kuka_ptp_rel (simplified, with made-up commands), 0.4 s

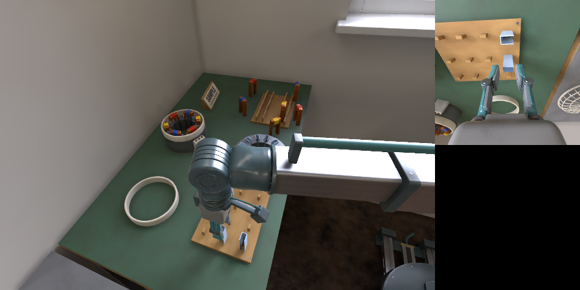R joints -16 93 159 159 0 -93 -165, 798 209 87, 0 0 -100, 0 100 0, 32. Torso joints 581. Base. Camera 664 434 620, 33 -63 -70, -92 -38 -9

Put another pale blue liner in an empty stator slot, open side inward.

PTP_REL {A1 -0.04, A2 -0.17, A3 0.2, A4 0.2, A5 -0.02, A6 0.17, A7 0.03}
